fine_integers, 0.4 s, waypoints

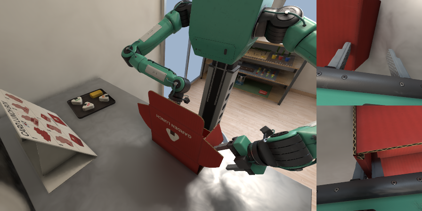R 540 19 42, 50 -1 -87, 1 100 0, 9. L 551 309 84, -1 -59 -81, 0 81 -59, 71. Base. Camera 940 351 570, -58 -54 -62, -68 73 0
53968,1944,4237,103,26171,-47,900,55065,30922,8402,-25,-29775,9672,7068,0,0,0

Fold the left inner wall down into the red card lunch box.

53954,1899,3753,146,26216,25,717,55083,26826,8691,-64,-29759,9822,7084,9,29,1
